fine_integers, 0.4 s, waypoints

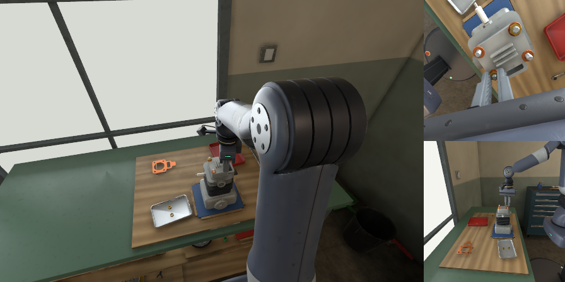R 468 -27 233, 0 -1 -100, 97 -26 0, 12. Base. Camera 23 133 758, 73 -18 -65, -24 -97 0
46800,-2719,23344,24916,19081,-70,1205,0,0,0

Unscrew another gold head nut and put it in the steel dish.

46800,-2696,23407,13228,28533,-6,3,-1,0,1
